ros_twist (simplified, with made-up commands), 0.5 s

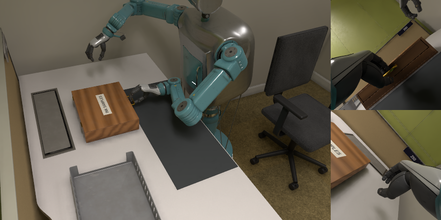R 586 -267 169, 17 2 -98, 98 10 17, 26, tips 15 26 124, 21 68 125, 4 67 125. L 480 3 55, 73 -6 -69, -68 7 -73, 20, tips 15 -30 124, 21 -66 125, 4 -63 124. Base. Camera 857 1064 955, -36 -67 -65, -90 43 5

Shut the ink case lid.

right_twist: {linear: {x: 0.000, y: 0.000, z: 0.000}, angular: {x: 0.00, y: 0.00, z: 0.00}}
right_gripper: {position: 0.027}
right_thumb: {thumb_x: 0.000, thumb_y: 0.000, thumb_z: 0.000}
right_index: {index_x: 0.000, index_y: 0.000, index_z: 0.000}
right_middle: {middle_x: 0.000, middle_y: 0.000, middle_z: 0.000}
left_twist: {linear: {x: -0.002, y: 0.000, z: 0.002}, angular: {x: 0.00, y: 0.00, z: 0.00}}
left_gripper: {position: 0.025}
left_thumb: {thumb_x: 0.000, thumb_y: 0.000, thumb_z: 0.000}
left_index: {index_x: 0.000, index_y: 0.009, index_z: 0.002}
left_middle: {middle_x: 0.000, middle_y: 0.003, middle_z: 0.002}
cmd_vel: {linear: {x: 0.000, y: 0.000}, angular: {z: 0.000}}
